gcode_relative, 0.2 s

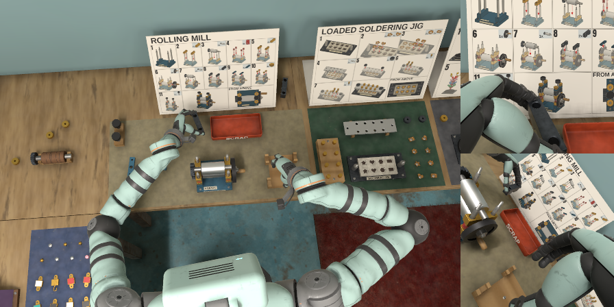R 413 -201 209, 0 1 -100, 95 32 1, 52, tips 13 7 105, 18 72 106, 4 72 106. L 646 36 94, 21 -67 -71, -95 -30 0, 67, tips 13 1 105, 17 -79 107, 3 -79 105. Base. Camera 99 -22 1364, 32 -3 -95, -8 -100 1

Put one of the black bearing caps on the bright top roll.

T1 G91 G1 X-4.4 Y-15.9 Z2.9 A-0.2 B-0.2 C1.2 S52.4
T2 G91 G1 X-25.1 Y1.7 Z33.9 A-0.4 B0.0 C-2.6 S52.0
